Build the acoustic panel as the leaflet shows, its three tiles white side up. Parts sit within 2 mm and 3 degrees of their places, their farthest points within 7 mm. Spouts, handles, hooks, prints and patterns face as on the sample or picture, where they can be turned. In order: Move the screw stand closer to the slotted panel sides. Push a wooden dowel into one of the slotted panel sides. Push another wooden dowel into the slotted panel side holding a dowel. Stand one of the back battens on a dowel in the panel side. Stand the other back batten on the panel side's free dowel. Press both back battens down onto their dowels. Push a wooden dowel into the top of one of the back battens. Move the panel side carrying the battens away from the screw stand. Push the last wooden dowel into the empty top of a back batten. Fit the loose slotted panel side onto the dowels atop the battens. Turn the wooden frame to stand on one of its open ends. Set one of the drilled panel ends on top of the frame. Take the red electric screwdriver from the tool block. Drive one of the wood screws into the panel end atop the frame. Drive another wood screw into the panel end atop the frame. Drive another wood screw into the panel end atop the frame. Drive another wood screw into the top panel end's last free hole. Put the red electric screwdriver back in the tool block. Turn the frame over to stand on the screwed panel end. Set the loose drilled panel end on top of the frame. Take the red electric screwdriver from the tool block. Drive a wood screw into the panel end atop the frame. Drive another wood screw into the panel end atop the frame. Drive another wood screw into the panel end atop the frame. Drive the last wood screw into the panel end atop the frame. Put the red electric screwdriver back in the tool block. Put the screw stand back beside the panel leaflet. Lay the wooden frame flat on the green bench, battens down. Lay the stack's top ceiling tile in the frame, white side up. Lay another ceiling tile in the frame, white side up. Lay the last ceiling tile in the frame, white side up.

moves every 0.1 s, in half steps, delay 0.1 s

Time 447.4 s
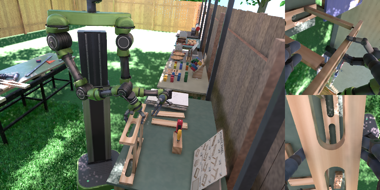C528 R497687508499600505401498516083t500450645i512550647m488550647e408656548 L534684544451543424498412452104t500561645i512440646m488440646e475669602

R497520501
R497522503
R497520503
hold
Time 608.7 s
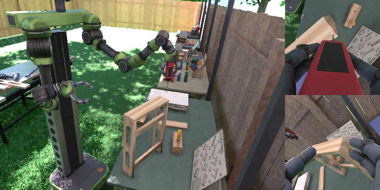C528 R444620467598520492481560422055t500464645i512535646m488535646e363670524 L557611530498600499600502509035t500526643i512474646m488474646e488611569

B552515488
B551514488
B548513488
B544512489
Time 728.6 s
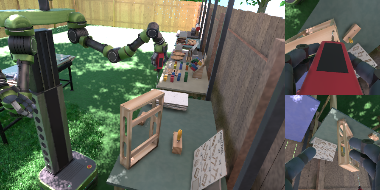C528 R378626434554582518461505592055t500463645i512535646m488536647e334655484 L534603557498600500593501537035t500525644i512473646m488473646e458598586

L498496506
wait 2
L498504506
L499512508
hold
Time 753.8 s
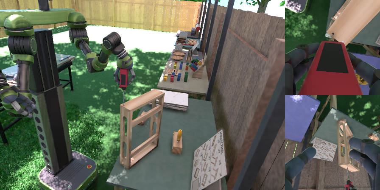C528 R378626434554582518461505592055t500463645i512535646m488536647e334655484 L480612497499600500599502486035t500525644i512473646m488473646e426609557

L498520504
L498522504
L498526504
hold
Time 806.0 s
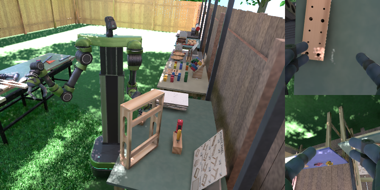C528 R318677561543582462561505579055t500463645i512535646m488536647e340706624 L520746625513592536596497472079t500549645i512452646m488452646e486714693

L461568564
L480562539
L491544518504502502500
hold
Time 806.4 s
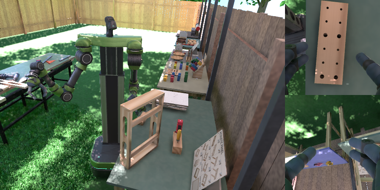C528 R318677561543582462561505579055t500463645i512535646m488536647e340706624 L515756633514590541595499469079t500549645i512452646m488452646e489711701

hold
hold
L502500501
hold
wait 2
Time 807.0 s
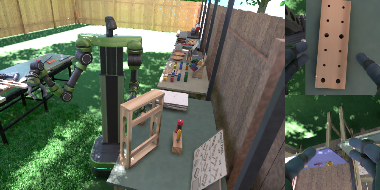C528 R318677561543582462561505579055t500463645i512535646m488536647e340706624 L515756633514590542595500469079t500549645i512452646m488452646e490711701

L504500502
L504500500
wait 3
L501516503
L501532503
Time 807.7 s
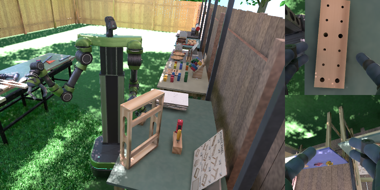C528 R318677561543582462561505579055t500463645i512535646m488536647e340706624 L515757632514590542595500469079t500549645i512452646m488452646e489711701

L501546503
L501550503
L502550501
L502546501
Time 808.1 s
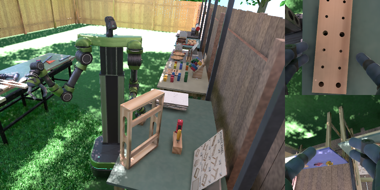C528 R318677561543582462561505579055t500463645i512535646m488536647e340706624 L515763633514590542595500469079t500549645i512452646m488452646e489711701

L501534503
hold
L501508503
hold
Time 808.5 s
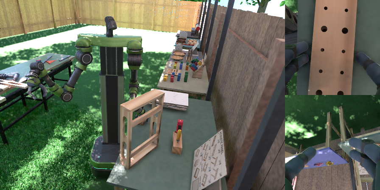C528 R318677561543582462561505579055t500463645i512535646m488536647e340706624 L515768633514590542595500469079t500549645i512452646m488452646e489711701

hold
hold
Lt500491500i500509500m500509500
Lt500488500i500513500m500513500
Lt500488500i500513500m500512500
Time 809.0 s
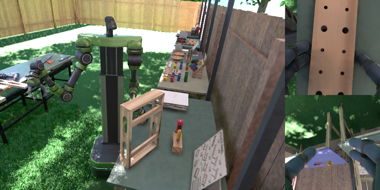C528 R318677561543582462561505579055t500463645i512535646m488536647e340706624 L515768633514590542595500469066t500542645i512459646m488459646e489711701

Lt500495500i500504500m500504500
Lt500482496i500514498m500514498
Lt500466488i500526494m500526494
Lt500456480i500536489m500536489
Lt500459482i500534489m500535489
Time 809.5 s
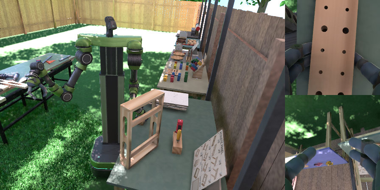C528 R318677561543582462561505579055t500463645i512535646m488536647e340706624 L515768633514590542595500469054t500535644i512464646m488464646e489711701

Lt500460483i500536489m500536489
Lt500462485i500534490m500535490
Lt500463486i500533490m500533490
Lt500464487i500532491m500532491
Lt500465487
Li500531491m500531491
Lt500466488
L504486500
L508466497500498500500
L520452478498494499500
L538448444495486496500
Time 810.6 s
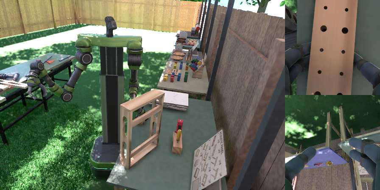C528 R318677561543582462561505579055t500463645i512535646m488536647e340706624 L515766632514590542595500469053t500534644i512464646m488464646e488711700

L560458417492476494500
L583464398490468492500
L602472404489462489500
L618476419489456489500
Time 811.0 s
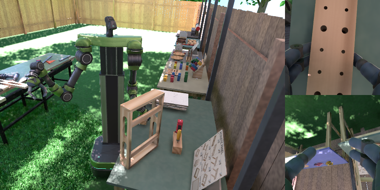C528 R318677561543582462561505579055t500463645i512535646m488536647e340706624 L524760620511591539598496481053t500534644i512464646m488464646e484717684

L625478439487452488500
L627480455487450490500
L625480465485450489500
L623480470485448489500
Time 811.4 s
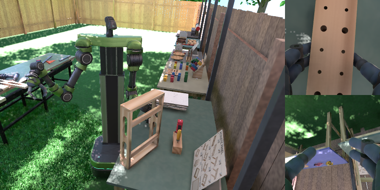C528 R318677561543582462561505579055t500463645i512535646m488536647e340706624 L542757610506593536599491506053t500534644i512464646m488464646e487720665

L620480476485448489500
L616480481485448489500
L612478486485450489500
L607476492483452489500
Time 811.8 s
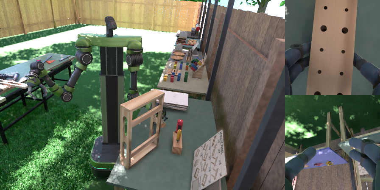C528 R319677561543582462561505579055t500463645i512535646m488536647e340706624 L560754606502596529594488533053t500534644i512464646m488464646e495720652

L602474499481452488500
L599472502479452487500
L596472507480452485500
L594472513478454485500
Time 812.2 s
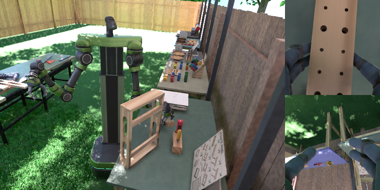C528 R319677561543582462561505579055t500463645i512535646m488536647e340706624 L575751605501598520581487557053t500534644i512464646m488464646e504719645

L593470521478454485500
L591470525476456484500
L588468528476456484500
L582470527474456485500
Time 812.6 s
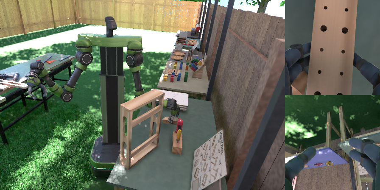C528 R319677561543582462561505579055t500463645i512535646m488536647e340706624 L589747607506599509564489576053t500534644i512464646m488464646e511717642

L577470529474456485500
L574470530472456484500
L568472530471456486500
L561472530469458487500
